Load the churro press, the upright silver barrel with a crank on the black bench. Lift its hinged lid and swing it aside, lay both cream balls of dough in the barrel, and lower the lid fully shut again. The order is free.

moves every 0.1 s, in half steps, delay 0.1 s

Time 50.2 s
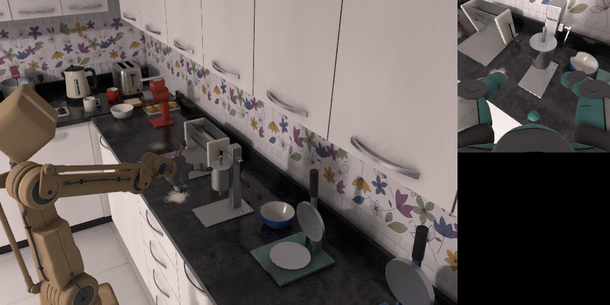C528 R460709599543556571559542431090t500444619i548528619m452528619e379644477

hold
hold
hold
hold
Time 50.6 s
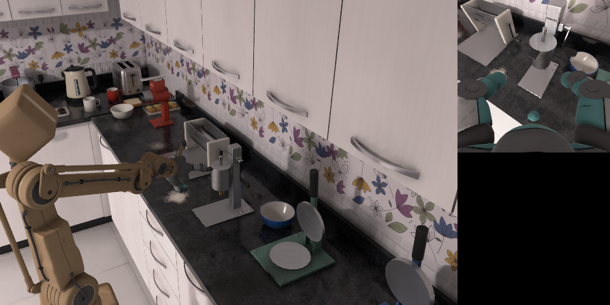C528 R460709599543556571559542431090t500444619i548528619m452528619e379644477

hold
hold
hold
hold
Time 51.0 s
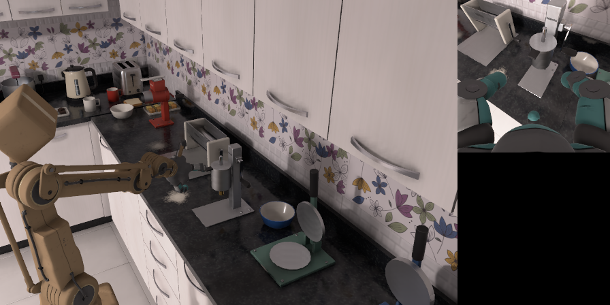C528 R460709599543556571559542431090t500444619i548528619m452528619e379644477

done
